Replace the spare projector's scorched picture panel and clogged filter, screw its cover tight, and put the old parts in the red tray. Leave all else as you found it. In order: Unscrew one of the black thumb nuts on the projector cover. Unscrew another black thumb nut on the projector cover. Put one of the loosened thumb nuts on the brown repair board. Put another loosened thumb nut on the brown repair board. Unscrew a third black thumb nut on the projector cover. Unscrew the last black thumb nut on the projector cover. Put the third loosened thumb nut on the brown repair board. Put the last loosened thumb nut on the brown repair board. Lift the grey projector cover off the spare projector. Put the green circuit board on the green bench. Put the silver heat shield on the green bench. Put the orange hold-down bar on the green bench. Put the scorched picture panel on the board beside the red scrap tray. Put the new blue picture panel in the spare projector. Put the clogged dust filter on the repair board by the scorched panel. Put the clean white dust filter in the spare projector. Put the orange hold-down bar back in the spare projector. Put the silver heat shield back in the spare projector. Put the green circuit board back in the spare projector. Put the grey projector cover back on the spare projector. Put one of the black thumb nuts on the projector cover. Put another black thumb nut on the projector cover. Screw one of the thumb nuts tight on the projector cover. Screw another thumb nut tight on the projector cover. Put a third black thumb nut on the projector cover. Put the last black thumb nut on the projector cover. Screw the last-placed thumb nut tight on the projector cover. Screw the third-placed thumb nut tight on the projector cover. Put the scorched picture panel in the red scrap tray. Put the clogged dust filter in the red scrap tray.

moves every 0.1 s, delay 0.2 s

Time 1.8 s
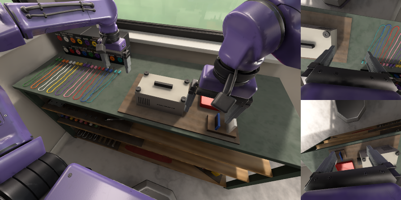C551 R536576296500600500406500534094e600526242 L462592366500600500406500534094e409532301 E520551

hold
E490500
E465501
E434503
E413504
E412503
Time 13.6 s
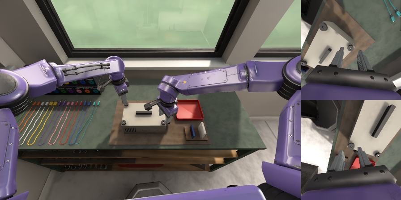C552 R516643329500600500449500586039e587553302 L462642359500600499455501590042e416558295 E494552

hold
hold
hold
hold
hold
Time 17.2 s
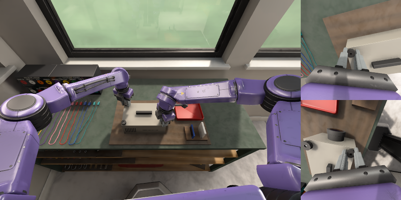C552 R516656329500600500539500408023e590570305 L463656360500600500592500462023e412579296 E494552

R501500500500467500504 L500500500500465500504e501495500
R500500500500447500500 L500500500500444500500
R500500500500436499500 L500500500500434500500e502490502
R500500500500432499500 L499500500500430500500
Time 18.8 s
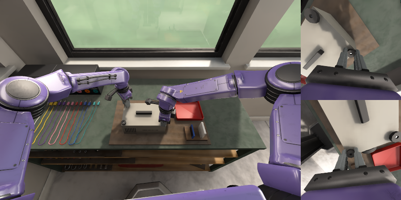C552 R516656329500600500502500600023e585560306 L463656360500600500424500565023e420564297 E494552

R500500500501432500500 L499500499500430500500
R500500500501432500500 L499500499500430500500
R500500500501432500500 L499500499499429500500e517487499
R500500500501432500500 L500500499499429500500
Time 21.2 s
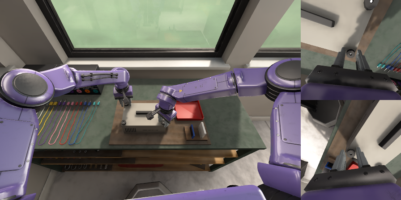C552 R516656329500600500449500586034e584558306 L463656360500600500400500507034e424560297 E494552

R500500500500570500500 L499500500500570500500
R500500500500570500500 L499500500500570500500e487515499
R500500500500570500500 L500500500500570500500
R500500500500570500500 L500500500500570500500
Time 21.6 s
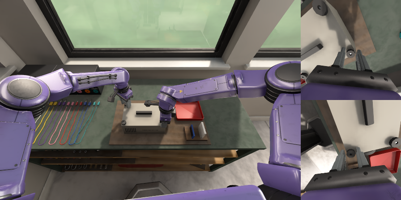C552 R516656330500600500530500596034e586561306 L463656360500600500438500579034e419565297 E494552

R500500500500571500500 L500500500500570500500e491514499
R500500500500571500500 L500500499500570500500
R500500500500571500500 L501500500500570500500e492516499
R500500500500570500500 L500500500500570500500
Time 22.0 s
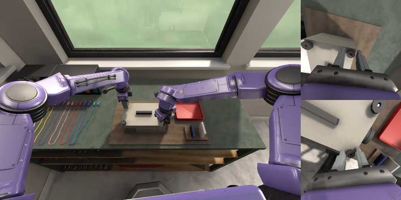C552 R516656330500600500591500542034e587563306 L462656360500600500517501599034e416570297 E494552

R500500500500570500500 L500500500500570500500
R500500499500570500500 L500500500500570500500e493514498
R500500499500570500500 L500500500500570499500
R500500500500570500500 L500500500500570499500
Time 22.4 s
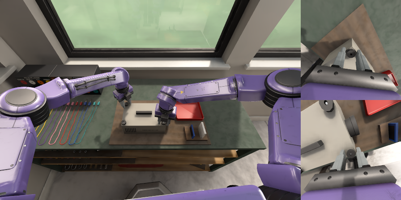C552 R516656330500600500592500460034e588566306 L463656360499600500585501553034e414575297 E494552

R500500500500570500500e502507500 L500500500500571500500e495513498
R500500500500570500500e505511499 L500500499500571500500
R500500500500571500500 L500500500500570500500
R500500499499558500500 L499500500500557500500
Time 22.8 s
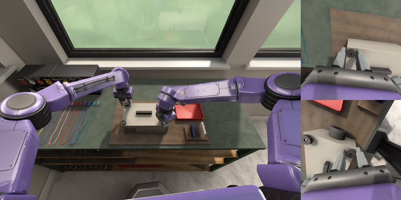C552 R516656330500600500532500405034e590569305 L463656360500600500596500472034e412579296 E494552

R500500500500536500500 L500500500500535500500
L500500500
R500500500500504500500
L500500500500501500500
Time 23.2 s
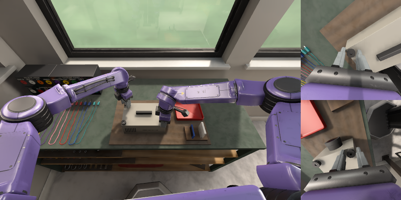C552 R516656330500600500481500402034e591572305 L462656360500600500570500429034e412581296 E494552

hold
hold
R500500500500500500483 L500500500500500500483
hold
hold
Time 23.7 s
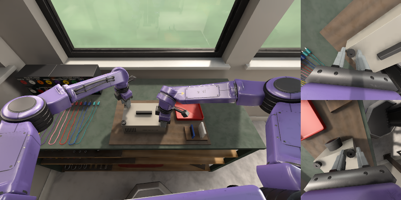C552 R516656330500600500480500402034e591572305 L462656360500600500570500428034e412581296 E494552

hold
hold
R500500500500500500493
R500500500500500500504
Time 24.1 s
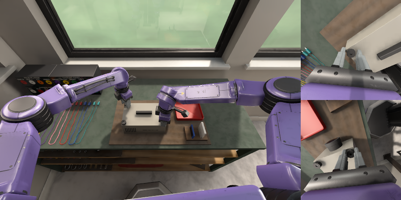C552 R516656330500600500480500402023e591572305 L462656360500600500570500428029e412581296 E494552

hold
R500500500500496500500 L500500500500496500493
R500500500500477500500 L500500500500477500500e500500500
R500500500500454500500 L500500500500454500504
R500500500500438500500 L500500500501438500500
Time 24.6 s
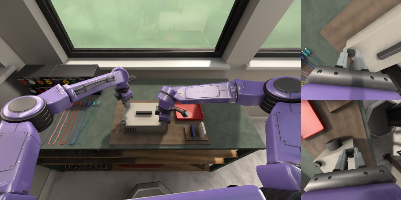C552 R516656330500600500483500401023e591571305 L463656360500600500572500430024e412581296 E494552

R500500500500432500500e496493501 L500500500501432500500e502488501
R500500500500431500500 L500500500500431500500
R500500500501430500500 L500500500500430500500
R500500500501430500500 L500500500500430500500e504488501
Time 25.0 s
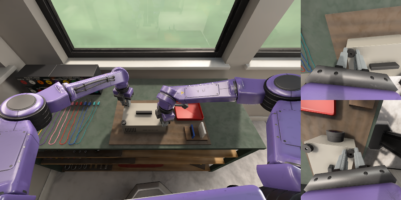C552 R516656330500600499551500414023e589569306 L463656360500600500600500493024e413578296 E494552

R500500500500430500500 L500500500500430500500
R500500500500430500500 L500500500500430500500
R500500500500429500500 L500500500500430500500e506487501
R500500500500429500500 L500500500500429500500
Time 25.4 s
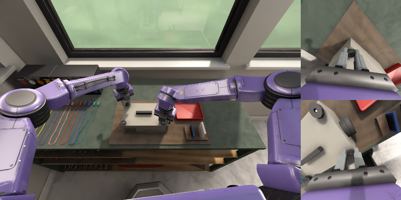C552 R516656330500600500598500480023e588565306 L463656360500600500572500569024e415573297 E494552

R500500500500430500500 L500500500500430500500e507488501
R500500500500430500500 L500500500500430500500
R500500500500430500500 L500500500500430500500e509487501
R500500500500430500500 L500500500500430500500
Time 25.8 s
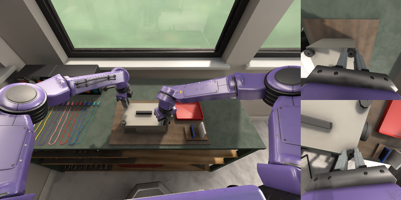C552 R516656330500600500581500559023e587562306 L463656360500600500497500600024e417568297 E494552

R500500500500430500500 L500500500500430500500
R500500500500430500500 L500500499500430500500e512486501
R500500500500430500500 L500500499499430500500
R500500500500429500500 L500500499499430500500
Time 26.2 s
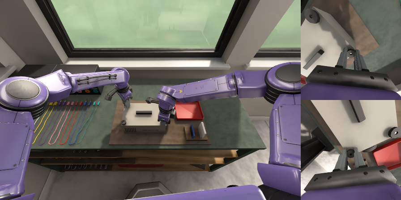C552 R516656330500600500510500599023e585560306 L463656360500600500424500565024e421563297 E494552

R500500500500429500500 L500500499500430500500e514488500
R500500500500430500500 L500500499500430500500
R500500500500430500500 L500500499500430500500
R500500500500430500500 L500500499500430500500
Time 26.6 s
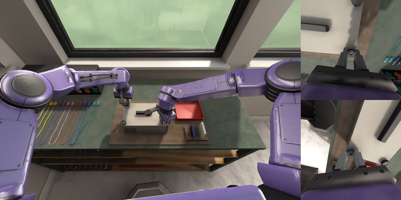C552 R516656330500600500433500574023e584558306 L463656360500600500401500487024e426559297 E494552

R500500500500430500500 L500500499500430500500e518489499
R500500500500431500500 L500500499500432500500
R500500500500436500500 L500500499500436500500
R500500500500454500500 L501500500500454500500
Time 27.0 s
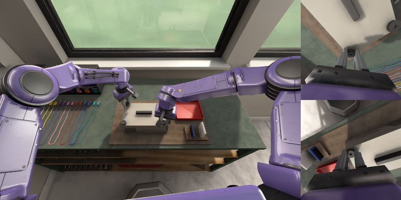C552 R516655330500600500400500500023e583556306 L463655360500600500443500418024e432554297 E494552

R500500500500474500511 L501500500500474500511
hold
L500500500500497500500
hold
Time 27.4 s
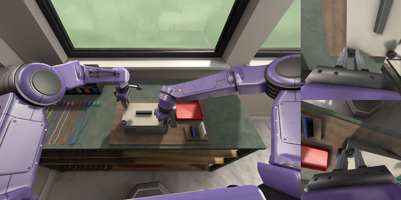C552 R516656330500600500413500451034e582556306 L463655360500600500490500400035e436553296 E494552

R500499500500504500500 L500499500500504500500
R500499500500523500500 L500499500500524500500e491504501
R500500500500545500500 L500500500500546500500
R500500500500562500500 L500500500500562500500
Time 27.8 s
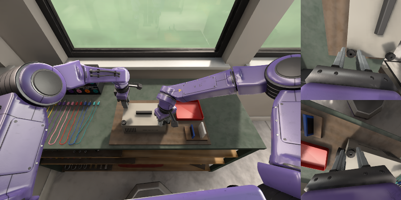C552 R516655330500600500412500453034e583556306 L463655360500600500489500401035e435553296 E494552

R499500500500568500500 L499500500500568500500e480511502
R500500500500570500500 L500500500500569500500
R500500500500570500500 L500500500500570500500
R500500500500571500500 L500500500500570500500e482514501
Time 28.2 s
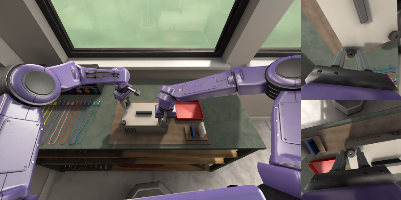C552 R516655330500600500402500521034e583557306 L463655360500600500427500432035e429556297 E494552

R500500500501571500500 L500500500500570500500
R500500500501571500500 L500500500500570500500
R500500499500570500500 L500500499500570500500e486515501
R500500499500570501500 L499500499500570500500
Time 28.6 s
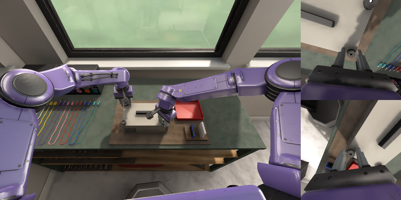C552 R516655330500600500451500587034e584559306 L463655360500600500400500508035e423561297 E494552

R500500499500570501500 L500500500500570500500
R500500500500570500500 L500500500500570500500e488515499
R500500500500570500500 L500500500500570500500
R500500500500570500500 L500500500500570500500
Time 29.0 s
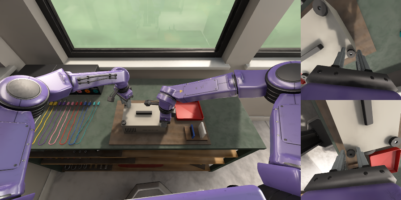C552 R516655330500600500531500595034e586561306 L463655360500600500440500580035e419566297 E494552

R500500500500570500500 L500500500500570500500e490515498
R500500500500571500500 L500500500500570500500
R500500500500571500500 L500501500500571500500
R500500500500571500500 L500500500500571500500e494513499
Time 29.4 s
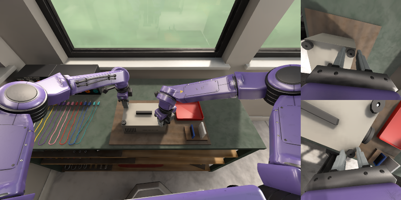C552 R516655330500600500591500541034e587563306 L463655360500600500519500598035e416571297 E494552

R500500500500570500500 L500500500500570500500
R500500499500570500500 L500500500500570500500e493514499
R500500500500570500500 L500500500500570500500
R500500500500570500500e502505500 L500500500500570500500e494515498
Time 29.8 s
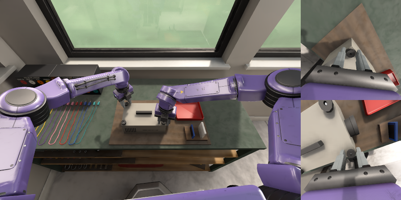C552 R516655330500600500591500459034e589566306 L463655360499600500586501552035e414575297 E494552

R500500500500570500500e505508499 L500500500500570499500
R500500500500570500500 L500500500500570499500
R500500499500567500500 L499500500500567500500
R500500500500547500500 L500500499500547500500
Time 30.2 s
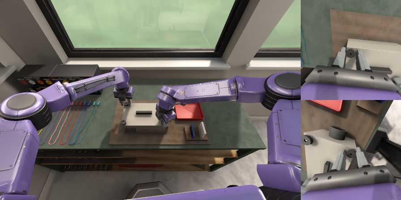C552 R516655330500600500531500405034e590569305 L463655360500600500596500471035e412580296 E494552

R500500500500525500500 L500500500500525500500
R500500500
L500500500
hold
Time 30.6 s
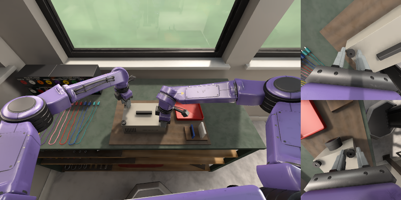C552 R516655330500600500480500402034e590571305 L463655360500600500569500427035e412582296 E494552

hold
R500500500500500500483 L500499500500500500483
hold
L500500500
hold
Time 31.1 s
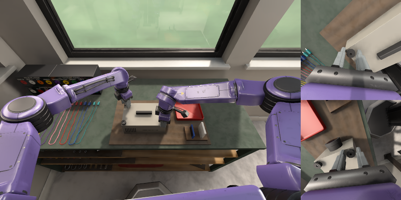C552 R516656330500600500479500402024e591571305 L463655360500600500568500427024e412582296 E494552

R500499500500487500500 L500500500500487500500e500501500
R500499500500465500492 L500500500500465500492
R500499500500445500500 L500500500500445500500e501494501
R500499500500434500500 L500500500500434500500
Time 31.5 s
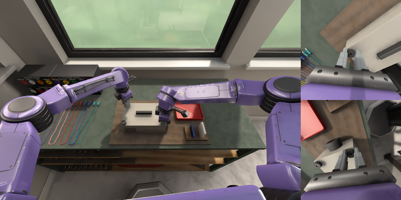C552 R516656330500600500486500401024e590571305 L463655360500600500574500432024e412581296 E494552

R500499500500431500500 L500500500500431500500
R500499500500430500500 L500500500500430500500e504486501
R500499500500430500500 L500500500500429500500
R500499500500430500500 L500500500500429500500e504488501
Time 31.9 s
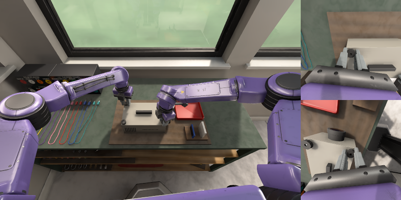C552 R516654330500600500559500419024e589567306 L463654360500600500600500502024e413576296 E494552

R500499500500429500500 L500500500500430501500
R500499500500429500500 L500500500500430501500e506489501
R500499500500429500500 L500500500500430501500
R500499500500430500500 L500500500500429500500
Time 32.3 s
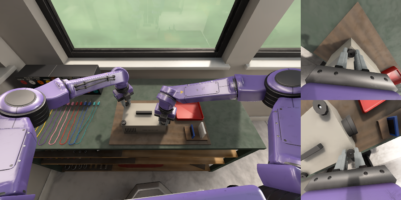C552 R516656330500600500599500489024e588564306 L463656360500600500565500576024e415573297 E494552

R500499500501430500500 L500500500500430500500e507486500
R500499500501430500500 L500500500500430500500
R500499500501429500500 L500500500500430500500
R500499500500429500500 L500500500500429500500e509487500
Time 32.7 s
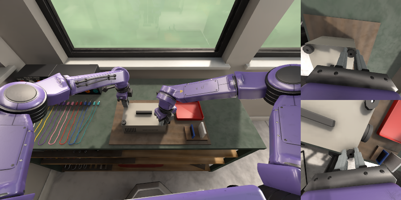C552 R516655330500600500575500567024e586561306 L463655360500600500487500599024e417568297 E494552

R500499500500430500500 L500500500500429500500
R500499500500430500500 L500500500500430500500
R500499500500430500500 L500500499500430500500e514486501
R500499500500429500500 L500500499500430500500
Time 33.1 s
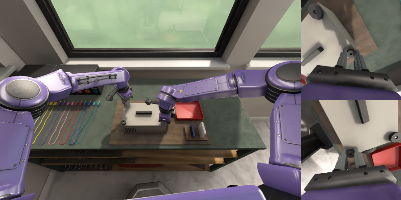C552 R516655330500600500500500600024e585559306 L463655360500600500418500557024e421563297 E494552

R500499500500429500500 L500500499500430500500e513487499
R500499500501429500500 L500500499500430500500
R500499500501430500500 L500500499500430500500
R500499500500430500500 L500500500500430500500e517489499
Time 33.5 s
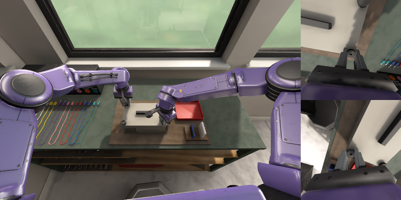C552 R516655329500600500426500567024e584557305 L463655360500600500403500477024e426558297 E494552

R500499500500430500500 L500500500500430500500
R500499500500430500500 L500500500500430500504
R500499500500442500500 L500500500500442500500
R500499500500464500500 L500500500500464500500
